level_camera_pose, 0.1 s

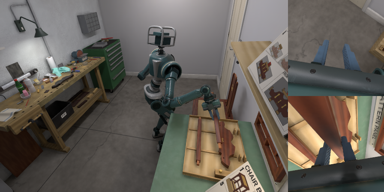R 413 754 824, 28 86 -42, 85 -43 -31, 26. L 211 938 2011, 62 75 23, 20 14 -97, 33. Base. Camera 1713, -6 54 84, 99 10 0
R603688456528586458585457469026 L553735753562575523520514403033 B500500500

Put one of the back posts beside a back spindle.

R608684464542584466579448468001
